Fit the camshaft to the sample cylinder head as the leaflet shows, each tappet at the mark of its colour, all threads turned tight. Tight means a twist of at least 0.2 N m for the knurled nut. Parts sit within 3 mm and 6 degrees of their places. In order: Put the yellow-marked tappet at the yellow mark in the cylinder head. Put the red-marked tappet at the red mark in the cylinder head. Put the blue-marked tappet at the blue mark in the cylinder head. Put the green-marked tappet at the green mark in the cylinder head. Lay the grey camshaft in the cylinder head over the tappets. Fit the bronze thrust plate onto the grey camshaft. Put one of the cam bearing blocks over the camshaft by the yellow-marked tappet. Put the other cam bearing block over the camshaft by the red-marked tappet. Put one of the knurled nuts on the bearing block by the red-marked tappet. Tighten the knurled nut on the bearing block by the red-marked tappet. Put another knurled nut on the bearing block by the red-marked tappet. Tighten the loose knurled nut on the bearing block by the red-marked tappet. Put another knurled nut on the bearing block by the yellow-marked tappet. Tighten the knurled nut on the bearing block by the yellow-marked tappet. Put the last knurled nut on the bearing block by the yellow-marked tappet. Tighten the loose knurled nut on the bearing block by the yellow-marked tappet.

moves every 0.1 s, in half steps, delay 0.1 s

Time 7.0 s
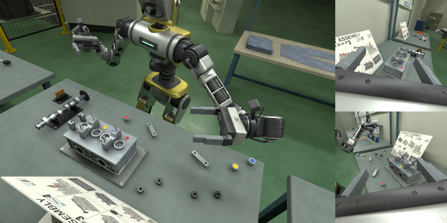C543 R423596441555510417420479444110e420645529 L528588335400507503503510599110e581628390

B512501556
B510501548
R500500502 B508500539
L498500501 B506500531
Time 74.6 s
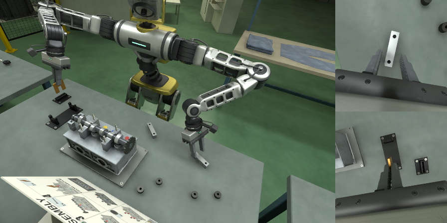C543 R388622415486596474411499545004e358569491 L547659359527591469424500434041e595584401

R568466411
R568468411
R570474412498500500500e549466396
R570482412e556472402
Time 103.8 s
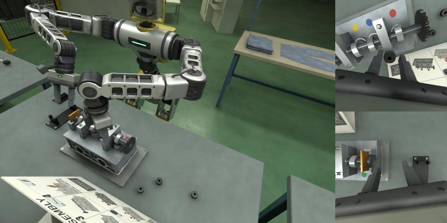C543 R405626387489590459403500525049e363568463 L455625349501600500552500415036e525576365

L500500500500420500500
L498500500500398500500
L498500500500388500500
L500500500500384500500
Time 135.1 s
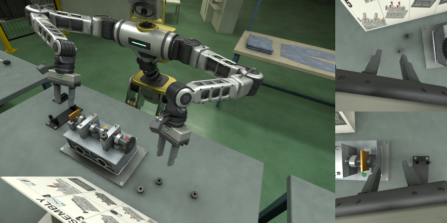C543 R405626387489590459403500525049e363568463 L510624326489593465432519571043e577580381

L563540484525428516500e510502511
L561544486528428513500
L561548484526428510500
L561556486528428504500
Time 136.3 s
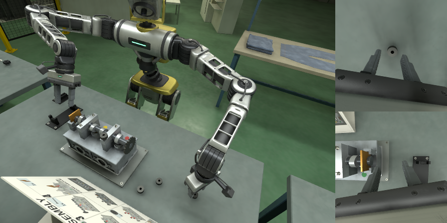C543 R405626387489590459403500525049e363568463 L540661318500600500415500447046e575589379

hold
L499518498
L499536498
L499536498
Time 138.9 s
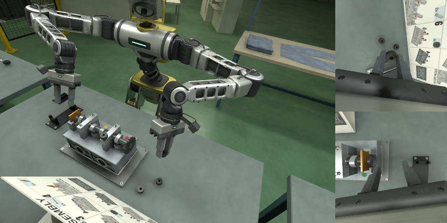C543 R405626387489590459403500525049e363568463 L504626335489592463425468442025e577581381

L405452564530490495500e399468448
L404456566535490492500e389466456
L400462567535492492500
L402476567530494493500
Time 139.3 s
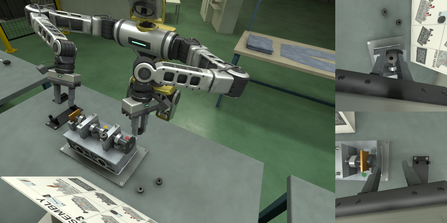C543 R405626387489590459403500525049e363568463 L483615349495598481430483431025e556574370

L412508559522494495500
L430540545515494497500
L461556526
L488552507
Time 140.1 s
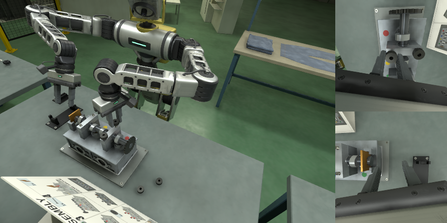C543 R405626387489590459403500525049e363568463 L462623363500600500433500426025e534576365

hold
L500502500
L498506501
L500510502
L500510502
L500510500
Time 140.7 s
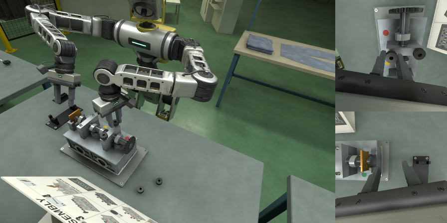C543 R405626387489590459403500525049e363568463 L462625363500600500433500426025e534577365

L500508500
hold
hold
L500504498500538500500
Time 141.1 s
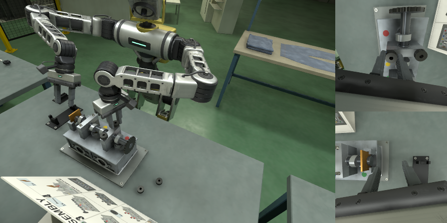C543 R405626387489590459403500525049e363568463 L462626363500600500433500426025e534577365

L500504500500580500500
L500504498500600502500
L500504498500608502500
L500504498500610502500
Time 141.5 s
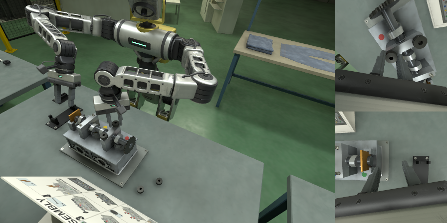C543 R405626387489590459403500525049e363568463 L462626363500600500403500476025e534578365

L500504498500612502500
L500504498500612502500e500498500
L500504498500612502500
L500504498500612502500
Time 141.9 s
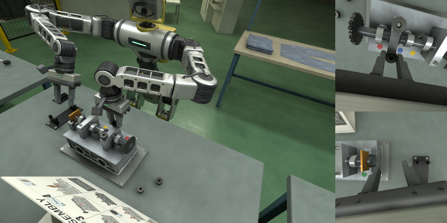C543 R405626387489590459403500525049e363568463 L462626363500600500417500556025e534579365

L500504498500612500500
L499504498502610500500
L499504498502610500500
L499504498500612502500
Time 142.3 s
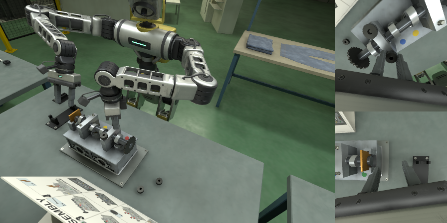C543 R405626387489590459403500525049e363568463 L462626363501600500487500599025e534579365

L499504498501612502500
L498504500502612500500
L498504500500612500500
L498504500500612500500
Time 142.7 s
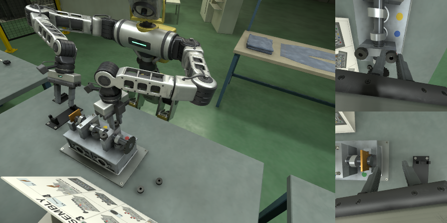C543 R405626387489590459403500525049e363568463 L462626363500600500566500575025e534580365

L498504500500612500500e500500500
L498504500501612502500
L498504500501612502500
L498504500500610500500
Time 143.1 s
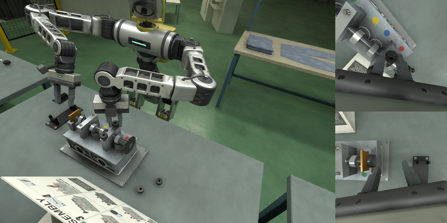C543 R405626387489590459403500525049e363568463 L462626363500600500600500501025e534580365

L500504500500610500500
L500504500500612502500
L500504500500608500500
L500504500500590500500
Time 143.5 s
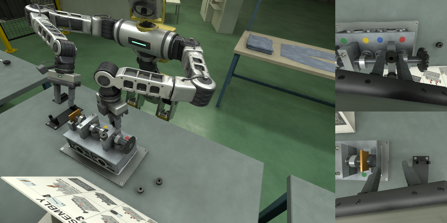C543 R405626387489590459403500525049e363568463 L462626363500600500568500426025e533581365

L500504500502568500511
L500504500500538500500
hold
L500500500500502500500
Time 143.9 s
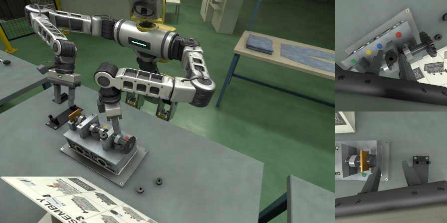C543 R405626387489590459403500525049e363568463 L462627363500600500532499405036e533582365

L500498500502494500500
L500500500500458500500
L500500500500420500500e502492500
L500500500500398500500
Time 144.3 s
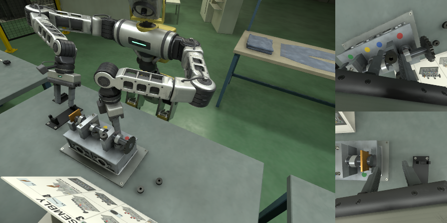C543 R405626387489590459403500525049e363568463 L462627363500600500552500415036e533582365

L500498498500388498500
L502500500500386498500
L502500500500384500500
L502500500500384500500
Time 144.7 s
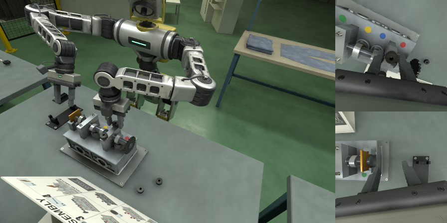C543 R405626387489590459403500525049e363568463 L462626363500600500598500482036e533581365

L500500500500384500500
L500500500500384498500
Re500500502 L500500502500386498500e500492500
L500500502500386500500
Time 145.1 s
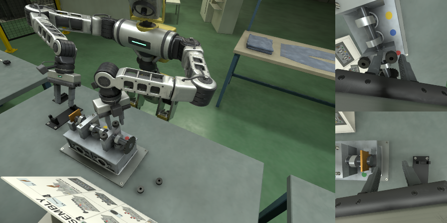C543 R405626387489590459403500525049e363568463 L462626363500600500576499565036e534581365

L500498500500384500500
L500498500500384500500
L498500500500384498500
L498500500500384498500
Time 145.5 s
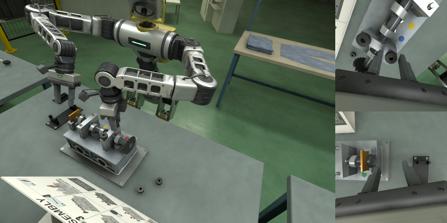C543 R405626387489590459403500525049e363568463 L462626363500600501497499600036e534580365

L500500500498384500500
L500500500498384500500
L500500500500386500500e504488501
L500500500500386498500
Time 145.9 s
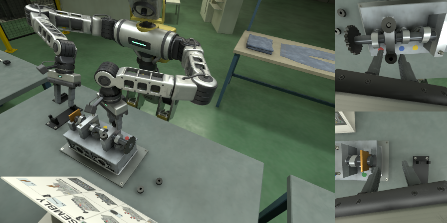C543 R405626387489590459403500525049e363568463 L462626363500600500421500561036e534580365

L502500500500384498500
L500500500500384500500
L500500500500384500500
L500500500500384498500
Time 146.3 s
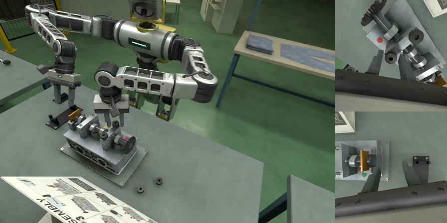C543 R405626387489590459403500525049e363568463 L462626363500600500403500477036e534578365

L500500500500388498500
L500500500500408500500
L500500500500432500464
L500500500500462500500
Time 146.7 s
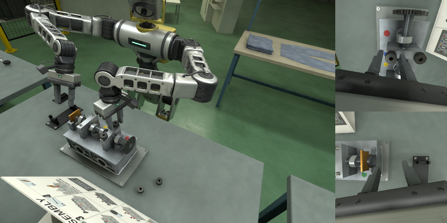C543 R405626387489590459403500525049e363568463 L462626363500600500445500416036e534577365

hold
L500500500500498500500
hold
hold
L498500500500542500500
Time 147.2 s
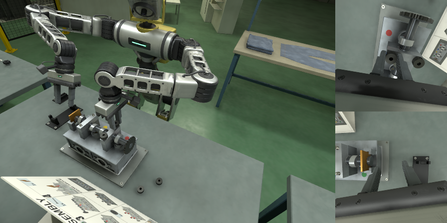C543 R405626387489590459403500525049e363568463 L462626363500600500455500411024e534577365

L498500500500586500500
L500500500500606502500
L500500500500612502500
L500500500500614500500
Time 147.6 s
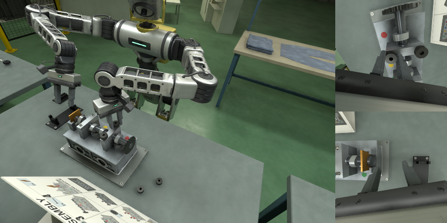C543 R405626387489590459403500525049e363568463 L462626363500600500416500446024e534578365

L500500500500616500500
L500500500500616502500
L500500500500616502500e500498500
L500500500502616500500
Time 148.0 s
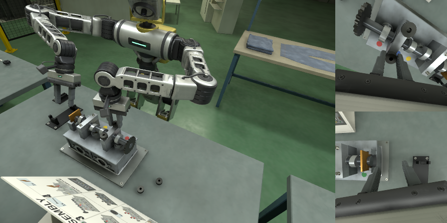C543 R405626387489590459403500525049e363568463 L462626363500600500405500530024e534579365

L500500500502616500500
L500500500501616502500
L500500500501614502500
L500500500501614502500
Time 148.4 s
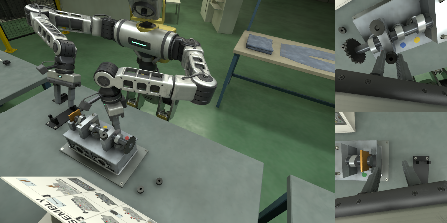C543 R405626387489590459403500525049e363568463 L462626363501600500464500593024e534579365

L500500500501616502500
L500500500501616502500
L500500500500616500500e500498500
L500500500500616500500
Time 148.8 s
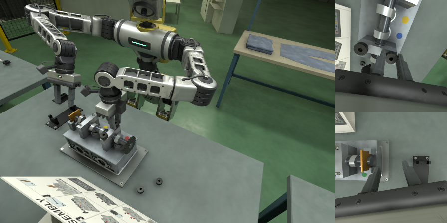C543 R405626387489590459403500525049e363568463 L462626363500600500549500587024e534581365

L500500498500616500500
L500500498500616500500
L500500498501616502500
L500500498501616502500
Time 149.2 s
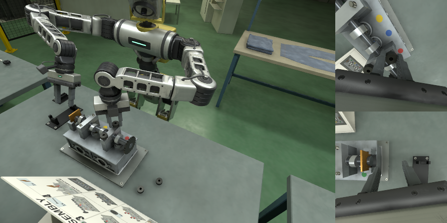C543 R405626387489590459403500525049e363568463 L462626363501600500599499517024e533581365

L500500498500616500500
L500500498500616502500
L500500498500612502500
L500500500500592502500
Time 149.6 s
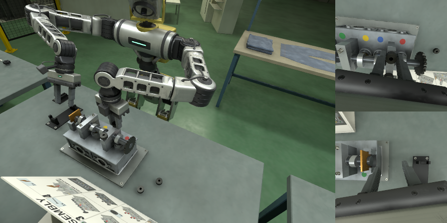C543 R405626387489590459403500525049e363568463 L462626363500600500575500434024e533582365

L500500500500568502512e502494500
L500500500500538500500
L500500500500514500500
hold
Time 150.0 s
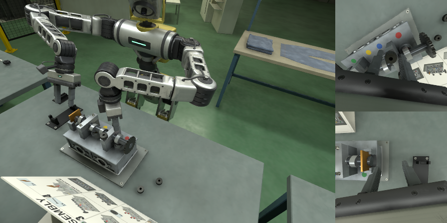C543 R405626387489590459403500525049e363567463 L462626363500600500532500405036e534581365

L500500500500492500500
L500500500500456500500
L500500500500420500500
L500500500500398500500
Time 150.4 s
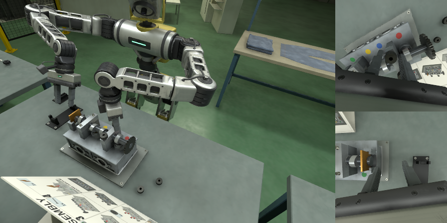C543 R405626387489590459403500525049e363567463 L462626363500600500544500410036e534581365

L500500500500388500500
L500500500500384498500
L500500500500384498500
L500500500500386500500
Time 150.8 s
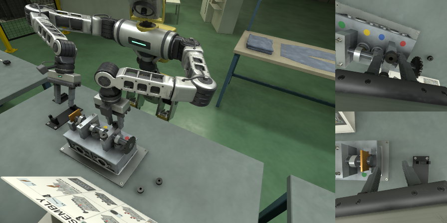C543 R405626387489590459403500525049e363567463 L462626363500600500596500472036e534581365

L500500500500386500500e502494500
L500500500500384500500
L500500500500384500500
L500500500500384500500
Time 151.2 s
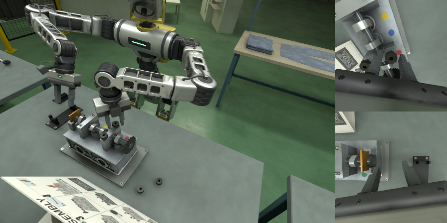C543 R405626387489590459403500525049e363568463 L462626363500600500583500556036e534580365

L500500500500384498500
L498500500500384498500
L498500500500384500500
L500500500498386500500e502492500
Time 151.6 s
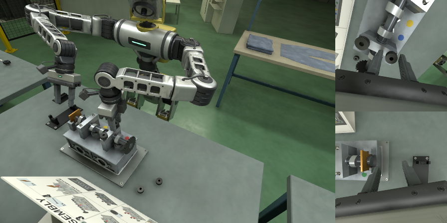C543 R405626387489590459403500525049e363568463 L462626363500600501509499600036e534580365

L502500500500386498500
L500500500500384500500
L500500500500384500500
L500500500500384498500
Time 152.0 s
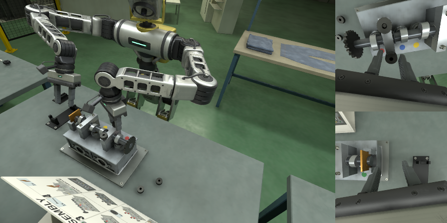C543 R405626387489590459403500525049e363568463 L462626363500600500429500570036e534579365

L500500500500384498500
L500500500500386498500
L500500500500386500500e502492500
L500500500500384500500
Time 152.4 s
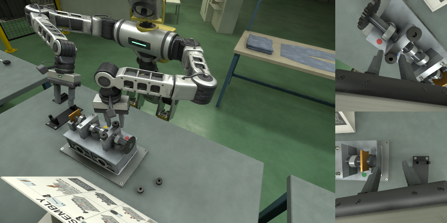C543 R405626387489590459403500525049e363568463 L462626363500600500401500489036e534579365

L500500500500388498500
L500500500500406498500
L500500500500430500464
L500500500500462500500
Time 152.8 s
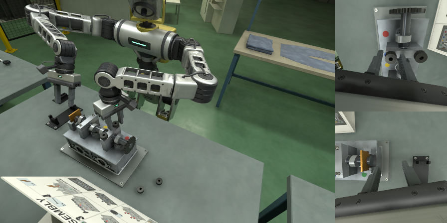C543 R405626387489590459403500525049e363568463 L462626363500600500440500420036e534578365

hold
hold
hold
hold
L500500500500542500500
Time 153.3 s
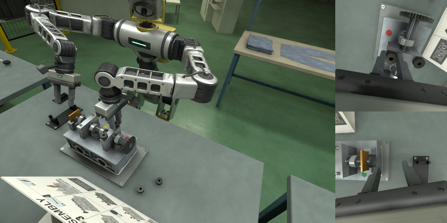C543 R405626387489590459403500525049e363568463 L462626363500600500454500411025e534578365

L500500500500584500500
L500500500500604502500
L500500500500612502500
L500500500500614500500
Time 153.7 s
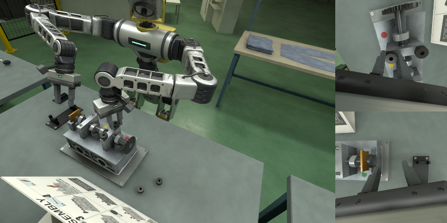C543 R405626387489590459403500525049e363568463 L462626363500600500416500446025e534579365

L500500500500616500500e502494500
L500500500500616502500
L500500500500616502500
L500500500500616502500
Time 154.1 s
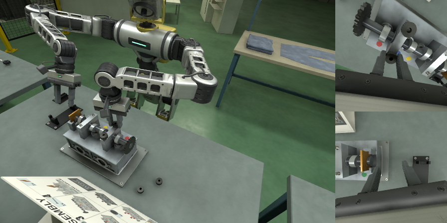C543 R405626387489590459403500525049e363568463 L462626363500600500405500531025e534578365

L500500500500616502500
L500500500502614500500
L500500500502614500500
L500500500501616502500
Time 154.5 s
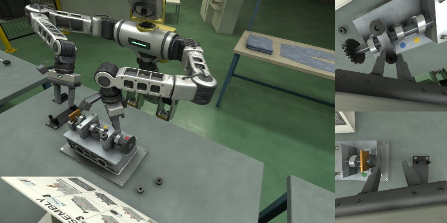C543 R405626387489590459403500525049e363568463 L462627363501600500463500593025e534579365

L500500500501616502500
L500500500500616502500
L500500500500616500500
L500500500500616500500
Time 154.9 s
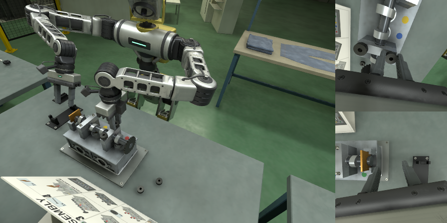C543 R405626387489590459403500525049e363568463 L462627363500600500549500587025e534581365

L500500500500614500500e500498500
L500500500502614500500
L500500500502616500500
L500500500500616500500
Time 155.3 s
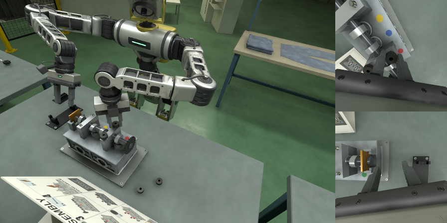C543 R405626387489590459403500525049e363568463 L462627363500600500598500518025e534581365

L500500500500616502500
L500500500500616502500
L500500500500612500500
L500500500500594500500
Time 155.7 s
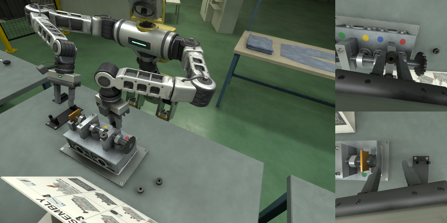C543 R405626387489590459403500525049e363568463 L462627363500600500576500435024e534581365

L500500500500570500512
L500500500500538500500
hold
hold
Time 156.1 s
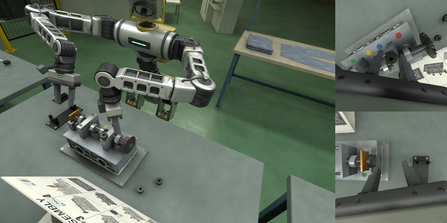C543 R405626387489590459403500525049e363568463 L462627363501600500532499405036e533582365

L500500500500492500500
L500500500500458500500e502494500
L500500500500420500500
L500500498500398500500
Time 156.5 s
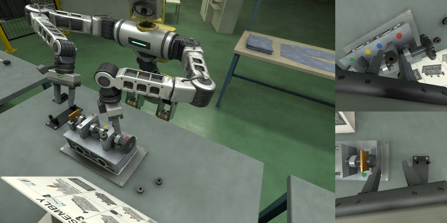C543 R405626387489590459403500525049e363568463 L462627363501600500544500410036e533581365

L500500500500388500500
L500500500500384500500
L500500500500384500500
L500500500500384500500
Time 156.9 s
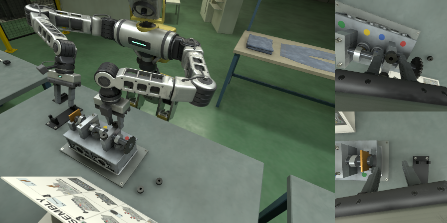C543 R405626387489590459403500525049e363568463 L462627363500600500596500472036e534581365

L500500500500386500500e502494500
L500500500500386498500
L500500500500384498500
L500500500500384500500
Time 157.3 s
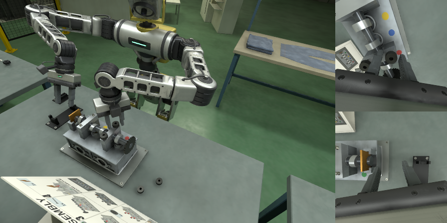C543 R405626387489590459403500525049e363568463 L462627363501600500583500556036e534580365

L500500500500384500500
L500500500500384500500
L500500500500384500500
L500500500500384500500e502490500
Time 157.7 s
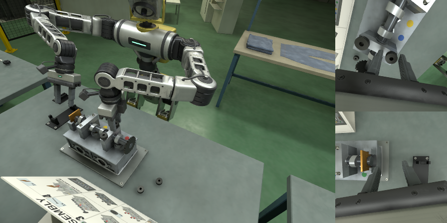C543 R405626387489590459403500525049e363568463 L462627363500600500508500600036e534580365

L500500500500386500500
L500500500500386498500
L500500500500384498500
L500500500500384498500
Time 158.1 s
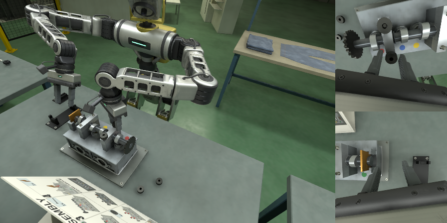C543 R405626387489590459403500525049e363568463 L462627363500600500428500570036e534579365

L500500500500384500500
L500500500498384500500
L500500500500386498500
L500500500500386498500
